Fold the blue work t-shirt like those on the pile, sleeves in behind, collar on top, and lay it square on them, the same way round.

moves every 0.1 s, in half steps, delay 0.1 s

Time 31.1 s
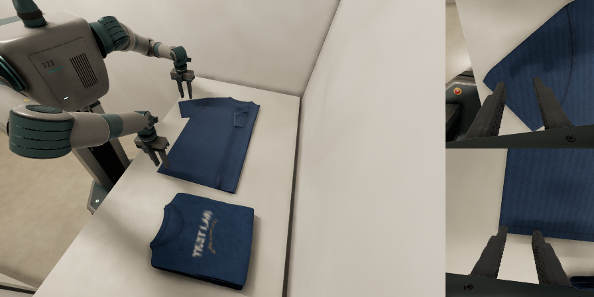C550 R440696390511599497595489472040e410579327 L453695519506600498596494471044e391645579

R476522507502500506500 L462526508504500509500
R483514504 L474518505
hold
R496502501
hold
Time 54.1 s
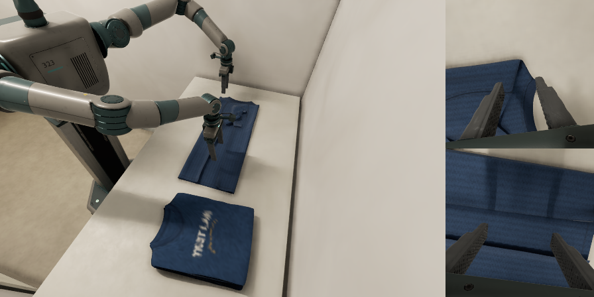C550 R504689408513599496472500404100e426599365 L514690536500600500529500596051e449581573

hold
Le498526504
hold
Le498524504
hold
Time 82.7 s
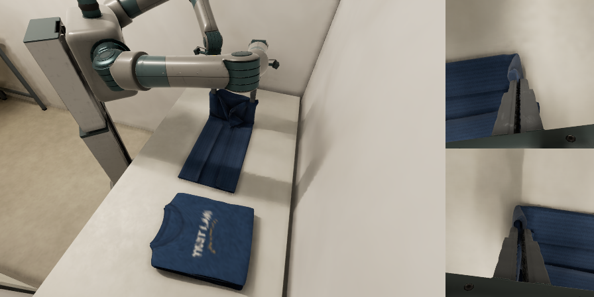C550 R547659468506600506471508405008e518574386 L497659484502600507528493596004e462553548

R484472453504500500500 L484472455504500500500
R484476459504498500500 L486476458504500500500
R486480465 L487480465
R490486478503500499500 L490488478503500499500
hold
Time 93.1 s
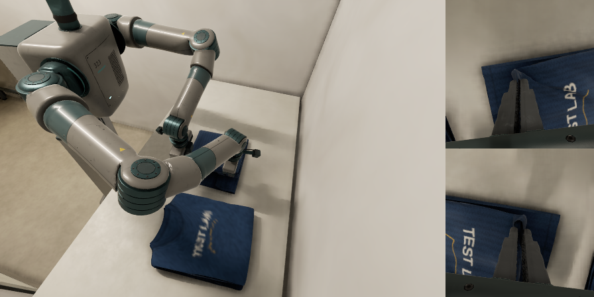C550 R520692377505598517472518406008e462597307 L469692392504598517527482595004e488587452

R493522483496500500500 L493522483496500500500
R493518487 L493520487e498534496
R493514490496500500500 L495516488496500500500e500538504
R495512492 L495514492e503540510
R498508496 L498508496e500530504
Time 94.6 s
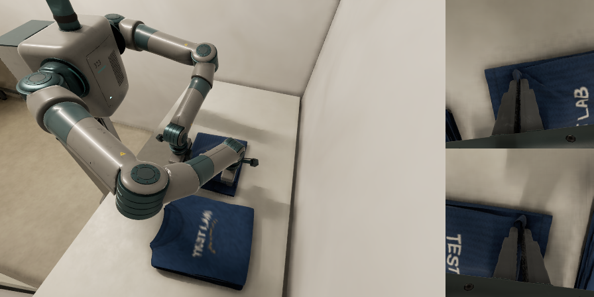C550 R518700370503599512472512405008e461600306 L467699387503599512527488595004e488598453

R493504485494500500500 L498504504494500500500
R493504485494500500500 L496504504494500500500
R495502486494500500500 L498504502
R497502488 L498504502496500502500
R498500494496500500500 L498502502
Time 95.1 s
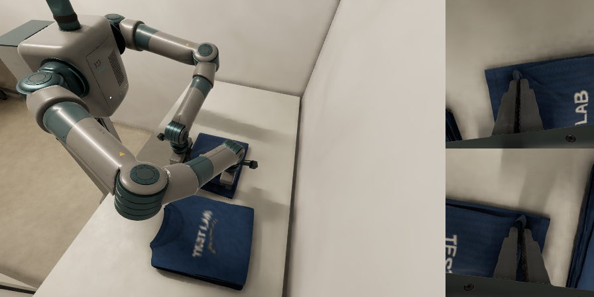C550 R517701367502600508472508404008e461599306 L467700387502600508528492596004e489599456

hold
hold
hold
hold
R498502500498500502503 L498504502496500500510
R498506500494500502514 L498508500494500500518
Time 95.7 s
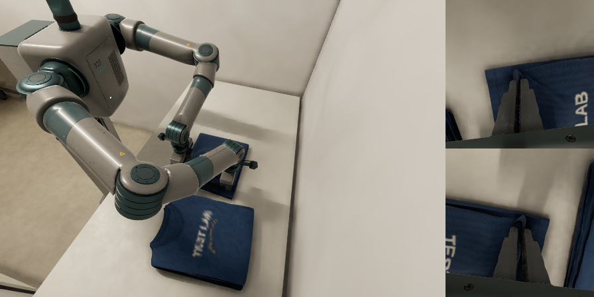C550 R517701366502600507472507404008e461599306 L467701387501600507528493596004e489600457

R498508498492500503500 L498512500492500503500
R498506500490500501500 L498510498492500503500
R498504498492500501500 L498508496492500503500
R496502496494500500500 L496504494492500501500
R493502490496500502500 L493502487
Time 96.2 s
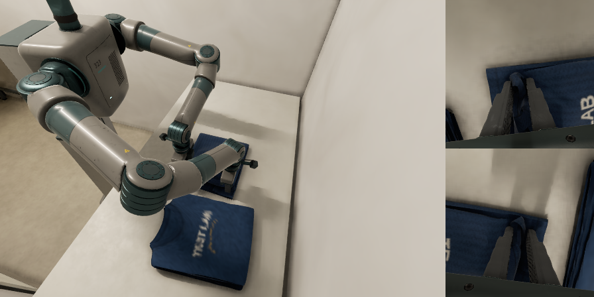C550 R517703365501600502472502404022e463600308 L467703386500600502528498596022e490602460

R493500485 L490500479
R490500479 L488500469
R490500473 L485500461
R488500471 L485498457e483508459
R490498471 L484498455e480504453
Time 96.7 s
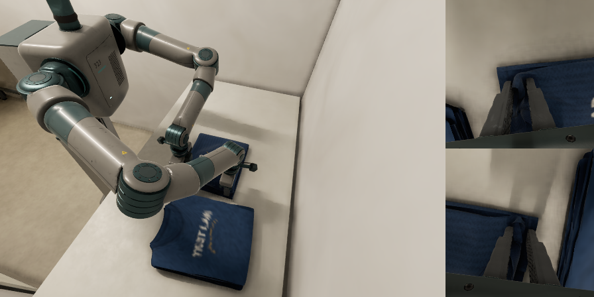C550 R515703361500600501472501404022e461599306 L465704380500600500528500596022e489604456

R490498475 L487496457
R492496481 L487496461
R495490488 L489492465
R495482492 L490486469
R496474494 L490480477
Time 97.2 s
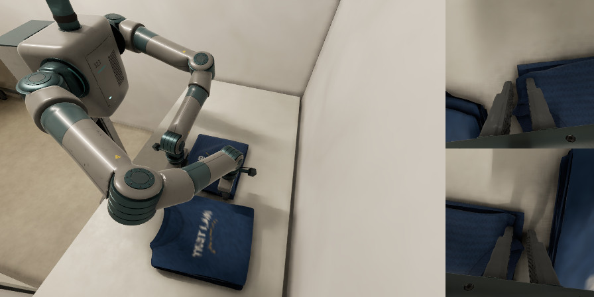C550 R514703356500600501472501404022e458599303 L463703372500600501528500596022e485605448

R496470494 L493476485
R498464496 L496468494
R498458498 L498460500
R498448500 L498448502
R496442500e496468494 L500438504e504482502
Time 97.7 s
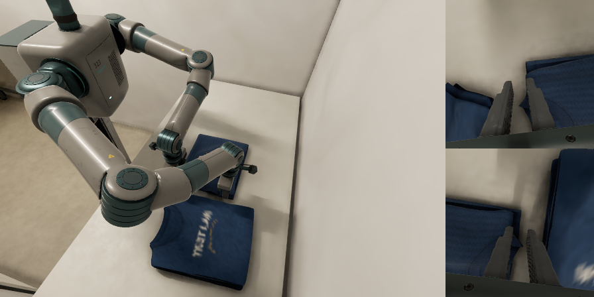C550 R514696355500600501472501404022e457596301 L462697369500600500528500596022e484602446

R496434500e495464492 L501428508e506454506
R498432498e493464492 L499426510e509448511
R498450500 L499446508e507458510
hold
hold
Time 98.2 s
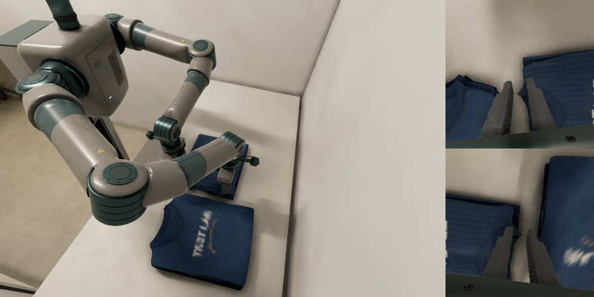C550 R513684355500600501472501404022e455589299 L462684370500600500528500596022e486593448

L500496502
hold
hold
R501504510502500498516 L501504510502500500516
R505512516504500498532 L505512518504500500532
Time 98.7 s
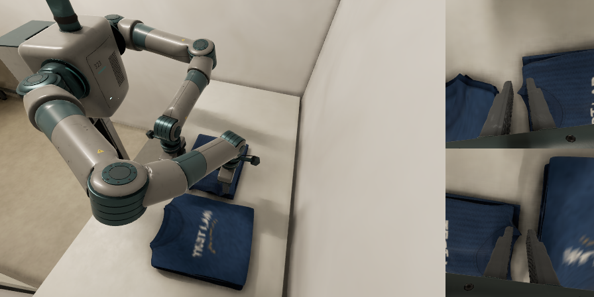C550 R513684355500600501472501404022e455589299 L462684370500600500528500596025e486592448

R510522523506500498500 L510522525508500497500
R512528527508500497516 L512530529510500497516
R512534529510500497500 L512536529512500497500
R512538527512500495500 L510540529512500497500
R510542521514500495500 L508544525512500495500
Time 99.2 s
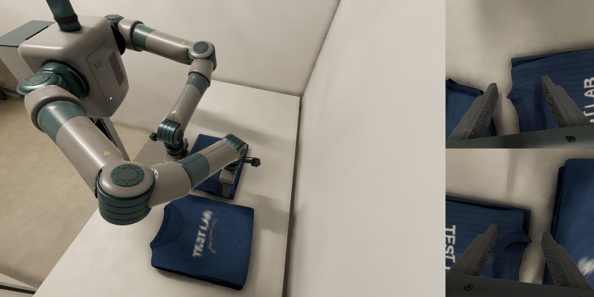C550 R516690359501600506472506404070e456592300 L465689375501600507528493596070e486594448

R507546517514500495500e498532500 L506546520512500495500
R503548510 L503548512
R500548506 L500548506e491542493
R498544504 L500546504e494558504
R498542504 L498542504e494556504
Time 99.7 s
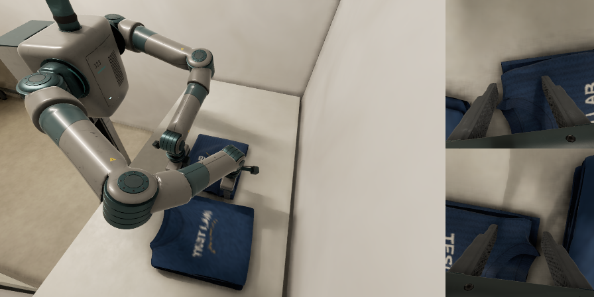C550 R517700362503599513472513405070e457599301 L466700377503599513527487595070e484600445

R498536502 L498536502
R498528502 L498530502
R496518500 L498520500
hold
hold
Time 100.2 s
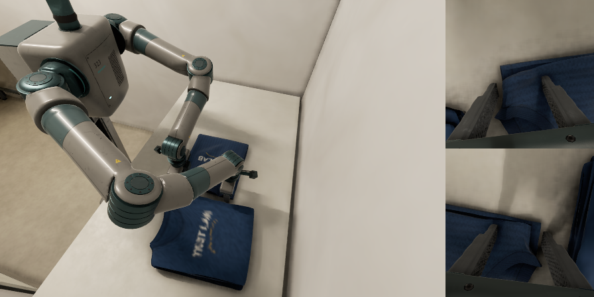C550 R517706362504599513472513405070e457602302 L466706378503599513527487595070e483609446

hold
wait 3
R498502506502500500500 L498502506502500500500
R501502508504500500492 L501502508504500500493
R501502512506500500500 L501504512506500498500
R503502516508500497486 L501502514508500497492
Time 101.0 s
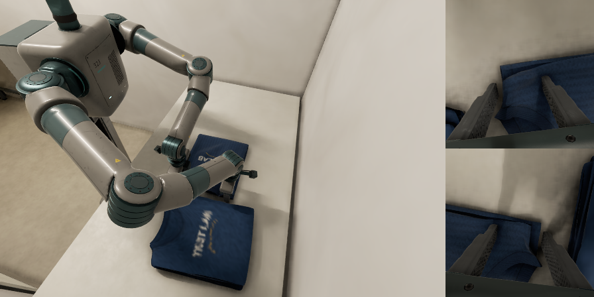C550 R517706362504599513472513405069e457603302 L466706378503599513527487595063e483609446

R503502516510500497500 L503504516510500497500
R503502516510500497490 L503502518510500497490e493516492
R503504518512500497490 L504504520512500497490e491524493
R501502516514500495492 L503504518514500497493e489526493
R504504520516500495500 L504504520516500497500e487524487
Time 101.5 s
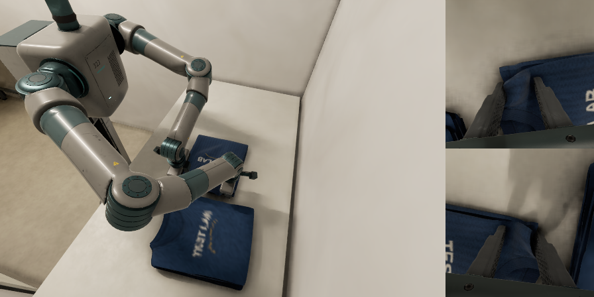C550 R518706364505598518472519406046e456604301 L467706379505598518527481594046e482610445

R503502518516500495490 L504504522516500497490e487524487
R504502520512500497490 L504504520512500497490e489522489
R503500516506500498493 L504502520508500497490
R501502516 L503502518
R501500516502500500490 L503500514502500500490
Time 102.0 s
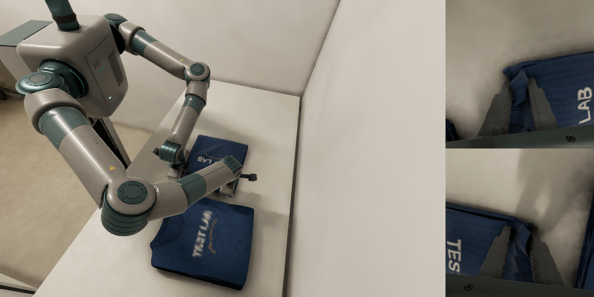C550 R519706366508596526472527408024e454606300 L468706382507596526527473593025e481613443

R499500508502500500490 L501500510
R498502504502500500492
R500502500500500500500
R500502500500500500504
R500502500498500500500
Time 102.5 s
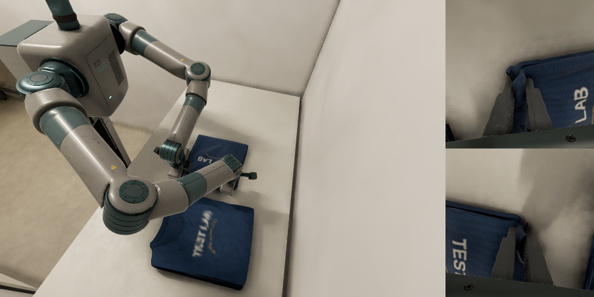C550 R519706368508596527473529408012e455606300 L468706384507596527527472592018e481613444

R498502500498500500492 L498504504500500500491
hold
L498504504
hold
R500502498500500500494 L498504502500500500493
R500502498498500500494
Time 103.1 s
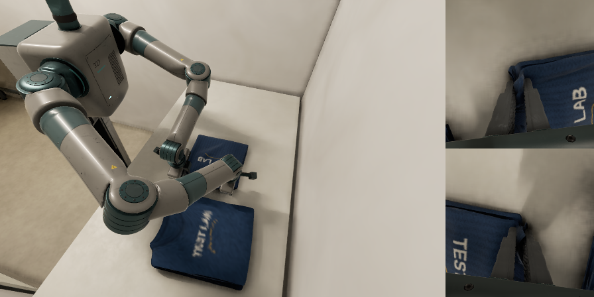C550 R519706369508596527473528408011e455606300 L468706384508596527527472592014e481613444

L498506502498500500494
L498506502498500500494
L498506502498500502494
hold
hold
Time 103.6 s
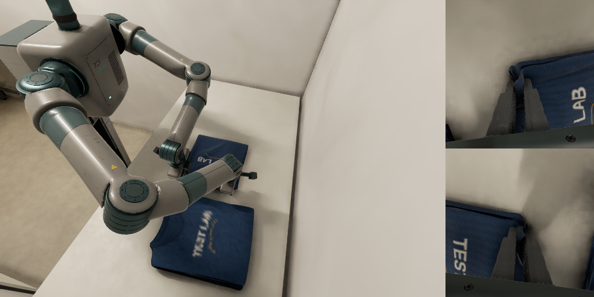C550 R519706369508596527473528408011e455606300 L468705384508596527527472592012e481613444

L498504502500500500500
hold
hold
L498506502
hold
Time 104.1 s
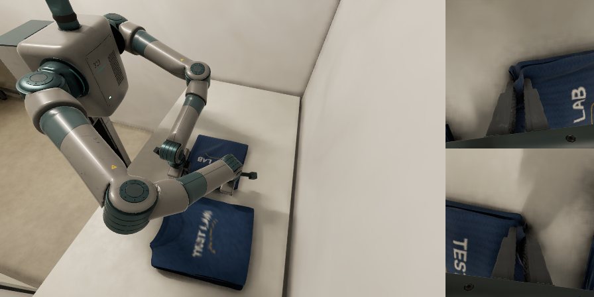C550 R519706369508596527473528408011e455606300 L468705384508596527527472592012e481613444

L498504502
R498494500 L498496504
R500484500 L498486504
R500472502 L498476506
R500462506 L499466508
R501456510500500500500 L499458508
R501450512 L499450510
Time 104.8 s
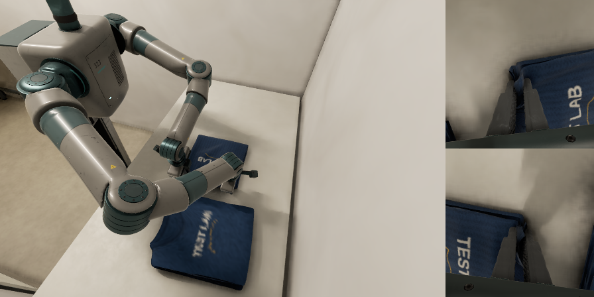C550 R519702369508596527473528408010e455604300 L468702384508596527527472592012e482611445

R501448514 L501446512
R501446514 L503444516
R503444518 L503444518e513460515
R504442520 L504444520
R504442522 L504444522
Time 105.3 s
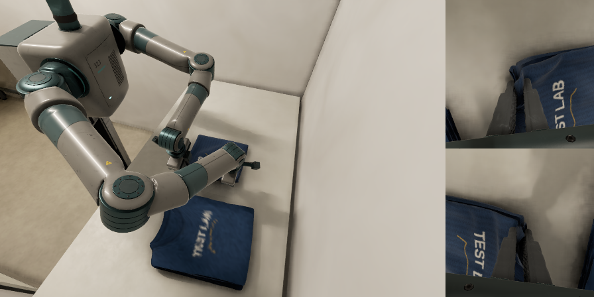C550 R520692371508596527472528408010e455599299 L469692386508596526527473592012e485604448

R504444522e513470511 L504444522
R504448524 L502446522
R504450524 L504450524
R504456522 L504456524
R504458522 L504460524
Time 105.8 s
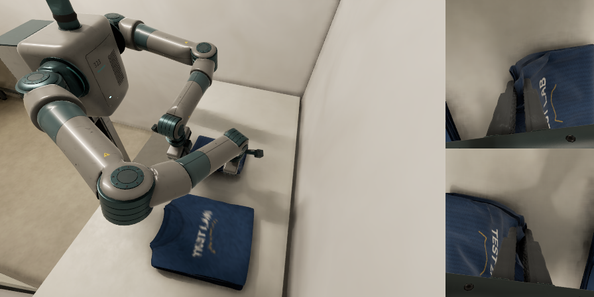C550 R521681375507596527473528408010e457593301 L470681391508596526527473592012e488596452

R504464520 L504466520
R503470518 L501472518
L501480512
R500488506
hold
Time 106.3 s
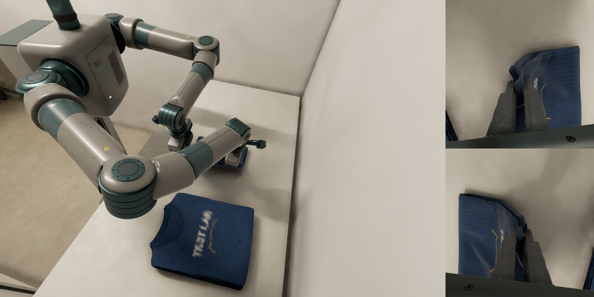C550 R523674379507596527473528408010e458590303 L471674394507596526527473592012e490592456

hold
hold
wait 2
R501490510 L499490510
R501480516 L501482516
R504470524498500500500 L504470524498500500500
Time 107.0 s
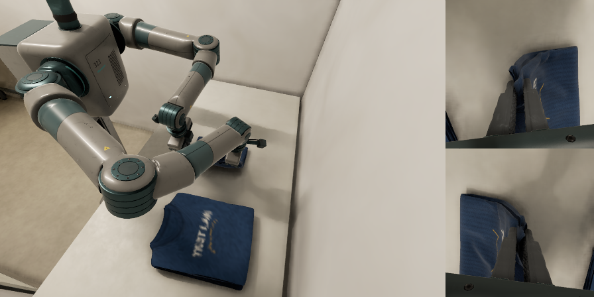C550 R523673379507596527473528408010e459590303 L471673395507596527527472592012e490592456

R506462530 L506462528
R509456533496500500500 L506454532498500502500
R509448535 L509448535498500502500
R509442535 L509442537
R509436537498500500500 L509438537498500500500
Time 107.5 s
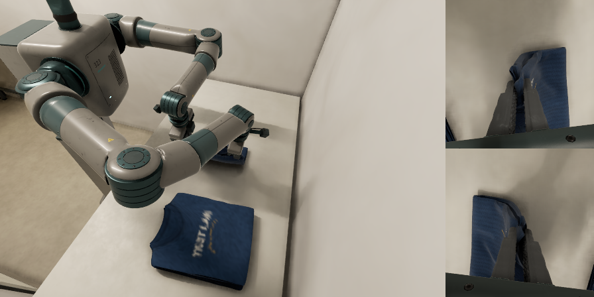C550 R525665385507597525472526408010e463584308 L473665401507597525527474593012e493586465

R509430535496500500500 L509432535498500500500
R509426533e521458534 L509428533
R506424530496500500500e519454535 L506424530498500502500
R506422524 L506422526498500502500
R505422516496500500500 L506422520498502502500e496438530
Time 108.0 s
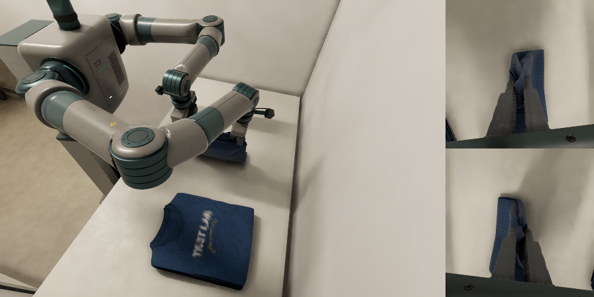C550 R527652391507597523472524407010e466577313 L475652407506597523527476593012e494579472

R505422508498504500500 L507422515498504500500e490418527
R504424500498508500500 L509424515498510500500e488420527
R505424492498514500500 L514426519498514500500
R505428488498520500500 L518430521498520502500
R505434484498522500500 L520434523500522500500
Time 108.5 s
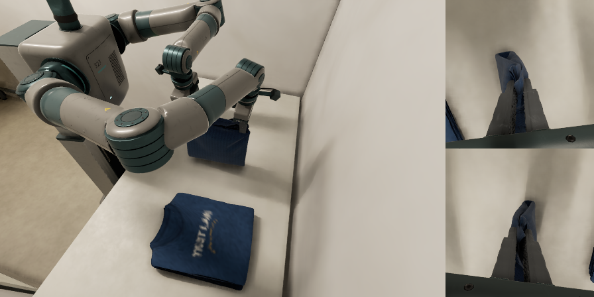C550 R528636392507597521468523408010e466568315 L478636410507598521532478592012e492564479

R505440484498522500500 L522440520500522500500e490456529
R503448482498520500500 L520446519500522500500e486446527
R501454484498518500500 L515454515500520500500e486450523
R499462486498516500500 L511462513500516500500
L507476510500510500500
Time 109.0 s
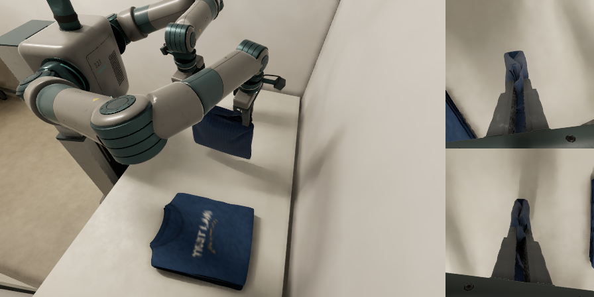C550 R529624389510598519455521413010e463562315 L482624414509598519545479587012e490554485

R500486498500506500500
hold
hold
R496498502500502500500
hold
